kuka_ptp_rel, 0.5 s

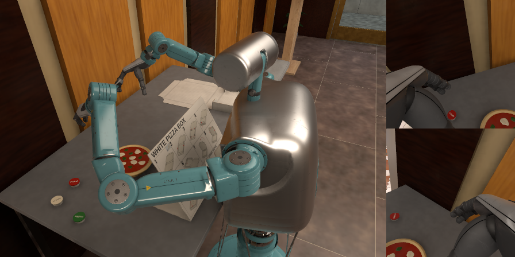R joints 92 39 -53 98 69 -86 62, 585 -142 318, -1 40 -92, 100 -4 -3, 96, tips 15 -12 123, 22 105 124, 4 106 126. L joints 93 31 -54 97 64 -87 67, 587 96 319, 0 -41 -91, -100 -4 2, 96, tips 16 12 123, 21 -105 125, 4 -106 125. Torso joints 259. Base. Camera 36 781 885, 24 -77 -59, -96 -29 -2

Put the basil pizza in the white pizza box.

R: PTP_REL {A1 -5.11, A2 1.97, A3 -0.75, A4 3.06, A5 -2.66, A6 3.67, A7 0.58}
L: PTP_REL {A1 -4.03, A2 1.92, A3 -2.39, A4 3.07, A5 -2.41, A6 4.01, A7 1.53}
